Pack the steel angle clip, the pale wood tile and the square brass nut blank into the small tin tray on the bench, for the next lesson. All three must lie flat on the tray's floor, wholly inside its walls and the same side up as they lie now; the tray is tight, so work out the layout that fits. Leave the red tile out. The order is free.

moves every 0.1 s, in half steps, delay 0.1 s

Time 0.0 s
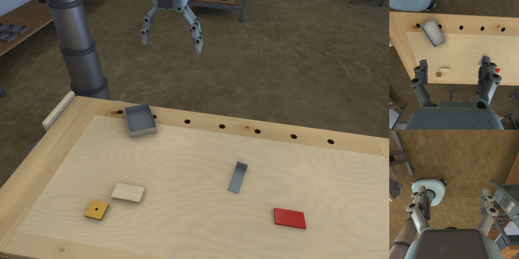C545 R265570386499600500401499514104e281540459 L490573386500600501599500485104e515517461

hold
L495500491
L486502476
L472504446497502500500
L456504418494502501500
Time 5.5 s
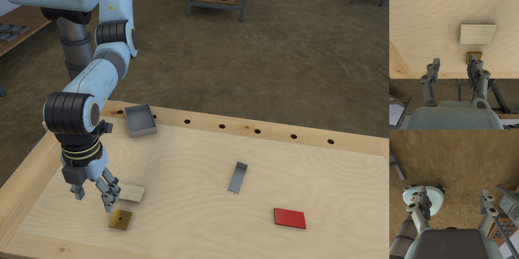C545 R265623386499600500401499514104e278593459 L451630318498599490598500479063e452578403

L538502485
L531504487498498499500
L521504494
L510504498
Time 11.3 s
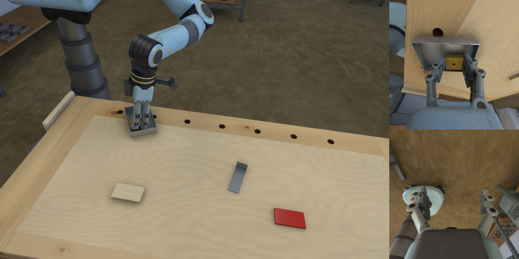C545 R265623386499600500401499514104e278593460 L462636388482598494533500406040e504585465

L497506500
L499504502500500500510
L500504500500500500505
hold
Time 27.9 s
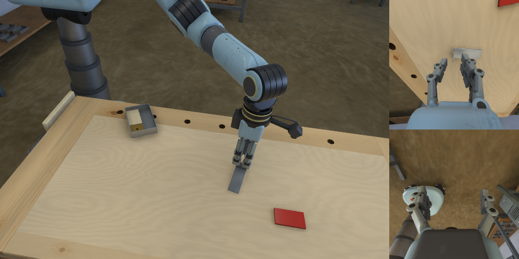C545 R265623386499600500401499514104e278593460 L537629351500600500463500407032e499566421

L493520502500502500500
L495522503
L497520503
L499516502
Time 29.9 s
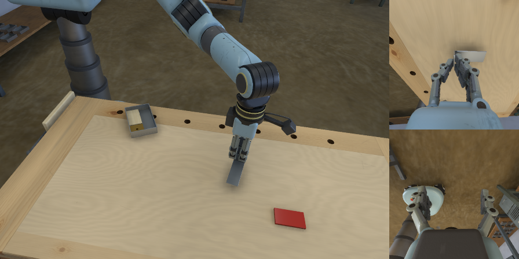C545 R265623386499600500401499514104e278593459 L533628354501600500466500406003e502569427

L399482569502472504500
L391490576502470504500
L388496579502470504500
L388498579503468505500
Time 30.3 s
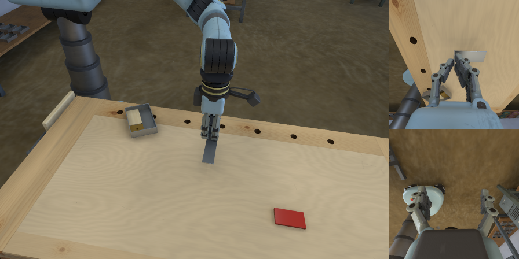C545 R265623386499600500401499514104e278593459 L513623367502600499484499401003e513569447

L390500577503468505500
L391504576502468504500
L391506576500468503500
L392508574500468503500
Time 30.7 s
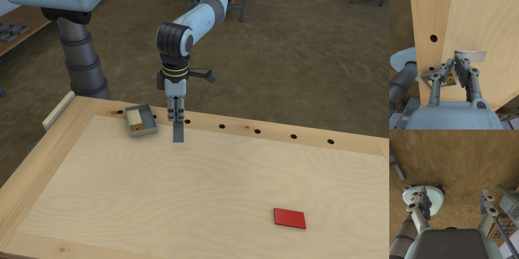C545 R265623386499600500401499514104e278593459 L489624384501600500508499400003e518563458

L404510566500472503500
L419510555502476501500
L441510540502482501500
L464508525502488501500
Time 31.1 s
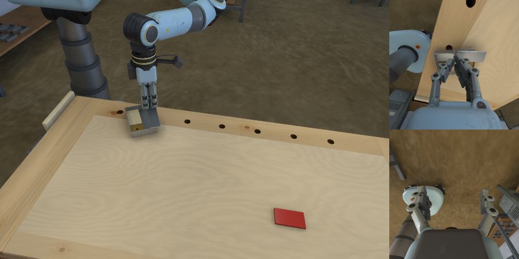C545 R265623386499600500401499514104e278593459 L469626398501600500528499404003e512576464

L483504512
hold
hold
hold
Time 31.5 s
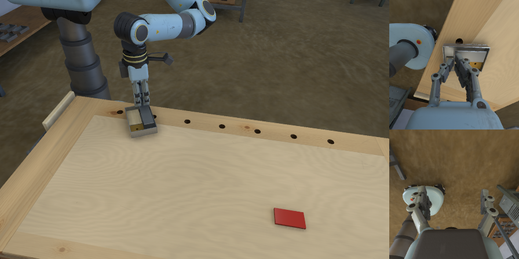C545 R265623386499600500401499514104e278593459 L464627401500600500533500406003e506583466

L498502499499500502500
L500508497
L500514497
L500520500
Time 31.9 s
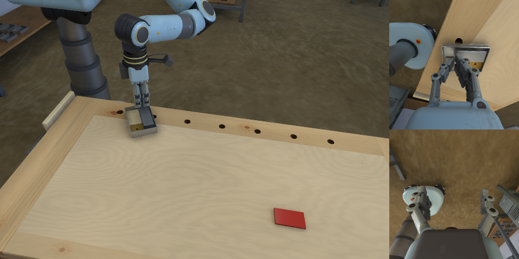C545 R265623386499600500401499514104e278593460 L464628401500600500533500406003e506583467

L500524500498498499500
L500526500
L502522501
L502514501
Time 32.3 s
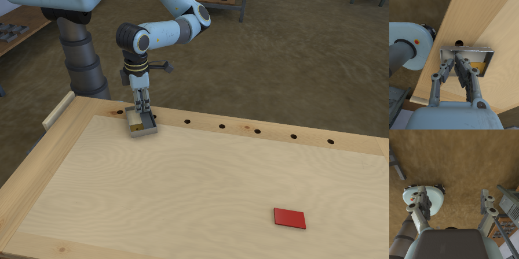C545 R265623386499600500401499514104e278593460 L464634401500600500534500406003e502587469

L500508500
L500504500500500500510
L500504500499500502509
hold
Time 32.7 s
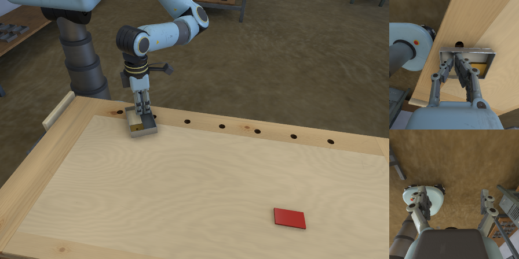C545 R265623386499600500401499514104e278593460 L464635401500600500534500406009e501589470

hold
hold
hold
L500490500
L500480500
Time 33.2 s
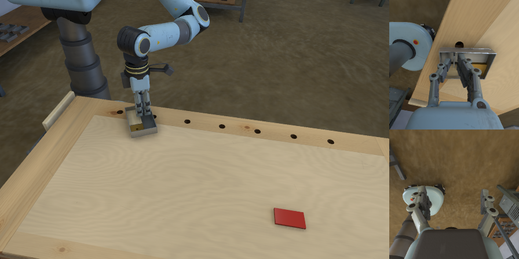C545 R265623386499600500401499514104e278593460 L464635401500600499534499406015e502588470

L502468501
L500460503
L499460502498502499500
L500462500494502498540
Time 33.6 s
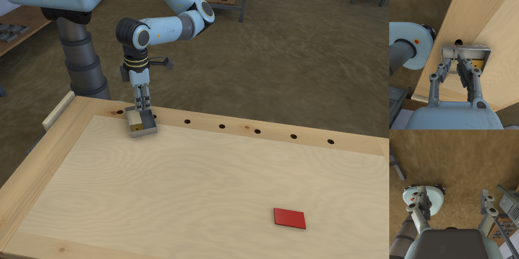C545 R265623386499600500401499514104e278593459 L464629401500600499534499406015e506583468

L501464498487500497540
L501466498481498495540
L500472497477500494540
L500480497477500494540
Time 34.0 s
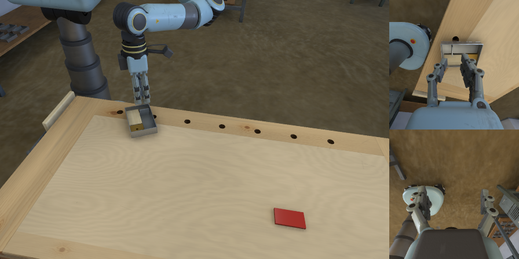C545 R265623386499600500401499514104e278593459 L464621400503599489534489407039e514574466

L498488499483500496540
L500492500488500498538
L500496500493500499500
L500498500
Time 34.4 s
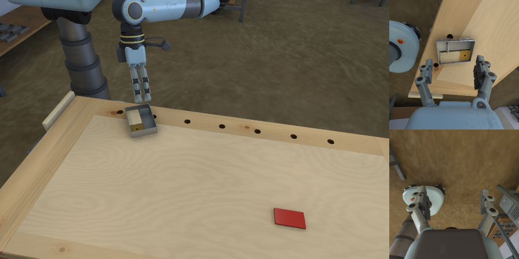C545 R265623386499600500401499514104e278593460 L464618400507597476533475409095e519564467

hold
hold
hold
hold
